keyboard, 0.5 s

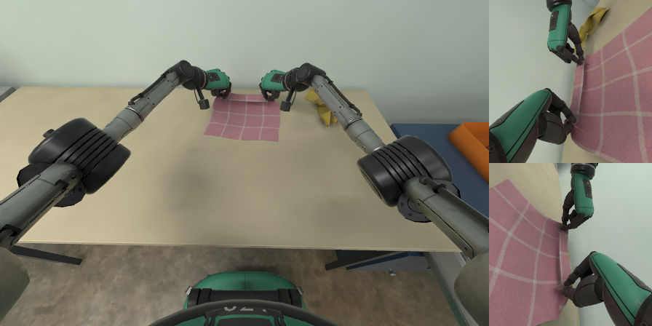R 90 419 615, 1 89 46, -86 -23 46, 0, tips 15 37 124, 17 50 125, 6 45 63, -10 43 56, -22 42 51. L -84 419 622, 0 89 46, -87 22 -44, 0, tips 7 -46 120, 18 -51 123, 6 -45 63, -11 -43 56, -22 -42 51. Base. Head 0 45. Camera 1254, 0 81 58, 100 0 0

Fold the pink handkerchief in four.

R> a3 r22 s12 k3 q1 L> a1 r22 s10 k2 e3 j1
